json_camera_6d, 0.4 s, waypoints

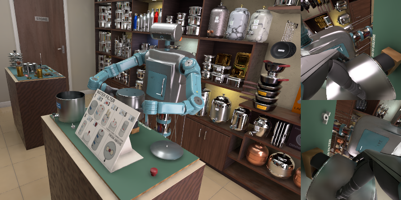R -183 7 1275, 64 63 -44, 67 -18 72, 74, tips 15 -13 122, 15 108 123, 7 44 74. L -71 50 1182, -73 10 67, -65 19 -73, 74, tips 15 14 122, 15 -108 123, 7 -44 74. Base. Camera 632, 7 -94 -34
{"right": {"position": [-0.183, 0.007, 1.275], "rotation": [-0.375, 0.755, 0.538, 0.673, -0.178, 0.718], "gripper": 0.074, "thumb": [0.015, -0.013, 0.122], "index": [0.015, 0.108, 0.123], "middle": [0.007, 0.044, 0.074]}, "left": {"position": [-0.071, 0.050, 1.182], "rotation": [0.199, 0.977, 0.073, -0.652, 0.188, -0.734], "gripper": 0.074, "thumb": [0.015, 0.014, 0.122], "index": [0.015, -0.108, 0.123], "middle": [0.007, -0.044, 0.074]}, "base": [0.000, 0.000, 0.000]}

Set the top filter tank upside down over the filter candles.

{"right": {"position": [-0.178, 0.068, 1.292], "rotation": [-0.374, 0.761, 0.531, 0.664, -0.180, 0.726], "gripper": 0.058, "thumb": [0.009, -0.005, 0.123], "index": [0.012, 0.104, 0.123], "middle": [0.006, 0.044, 0.075]}, "left": {"position": [-0.082, 0.107, 1.209], "rotation": [0.186, 0.980, 0.069, -0.659, 0.177, -0.731], "gripper": 0.059, "thumb": [0.008, -0.013, 0.127], "index": [0.014, -0.093, 0.126], "middle": [0.007, -0.044, 0.074]}, "base": [0.000, 0.000, 0.000]}
